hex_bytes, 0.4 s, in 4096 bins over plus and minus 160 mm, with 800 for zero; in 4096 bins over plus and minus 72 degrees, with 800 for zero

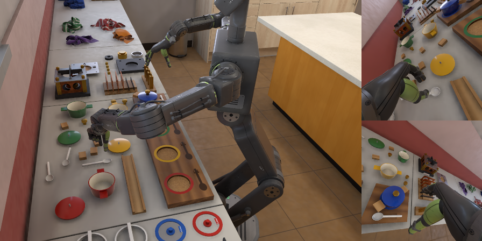R -87 709 1564, 1 100 0, -99 1 14, 96, tips 15 -12 123, 21 106 124, 4 106 125, -13 107 122, -28 104 102. L -284 852 1050, 1 100 -2, 44 -2 -90, 27, tips 15 -26 125, 23 -68 126, 7 -68 126, -10 -40 66, -21 -40 59. Base. Camera 936, 2 56 83, 100 -4 0

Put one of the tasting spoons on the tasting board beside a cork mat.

8058007FE8008008000008008008008008008008008008008008008008008008004D59198C280D7FC8E3B8E800800800800800800800800800800800800800800800800800800
